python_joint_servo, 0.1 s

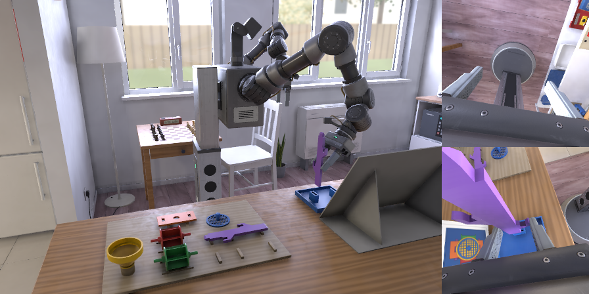R joints -39 139 -25 112 -54 35 -72, 188 -611 982, -68 -7 -73, -8 100 -1, 48. L joints 130 7 -94 133 -61 29 -138, 314 45 1087, 0 0 -100, 0 -100 0, 110. Torso joints 718. Base. Camera -354 -1558 1384, 19 93 -30, 98 -21 -2
right.servo_j([-0.673, 2.427, -0.439, 1.960, -0.942, 0.604, -1.248])
right.gripper.move(0.048)
left.servo_j([2.271, 0.124, -1.641, 2.324, -1.073, 0.505, -2.406])
left.gripper.move(0.110)
torso.move(0.718)
base.move(0.000, 0.000, 0.000)

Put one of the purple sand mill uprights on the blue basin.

right.servo_j([-0.681, 2.357, -0.394, 1.974, -0.990, 0.545, -1.228])
right.gripper.move(0.033)
left.servo_j([2.269, 0.128, -1.643, 2.323, -1.073, 0.504, -2.411])
